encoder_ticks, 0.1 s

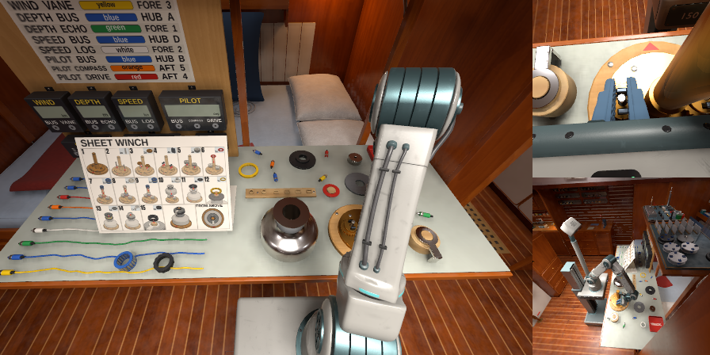R joints 12 34 -17 108 -12 78 -24, 344 -211 73, -70 -1 -71, -1 100 0, 13. Torso joints 556. Base. Head -1 47. Camera 3 149 647, 68 -1 -73, -1 -100 0
2188,2438,1857,3281,1914,2938,1778,13,556,0,0,2048,2039,2585

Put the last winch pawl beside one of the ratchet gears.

2188,2439,1857,3280,1916,2939,1779,28,556,0,0,2048,2039,2585
